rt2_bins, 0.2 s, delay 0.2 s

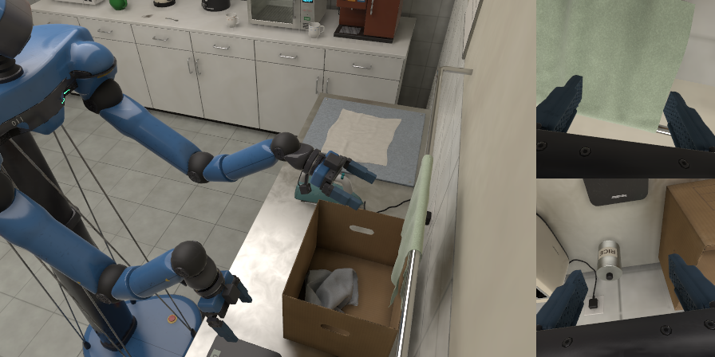R 667 -180 343, 41 3 -91, -6 100 1, 94. L 881 141 535, 95 -17 -25, 17 99 -1, 94. Camera 936 -601 1256, -28 67 -68, 94 35 -4

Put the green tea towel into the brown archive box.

0 128 128 128 128 128 128 1 145 127 150 126 112 127 0
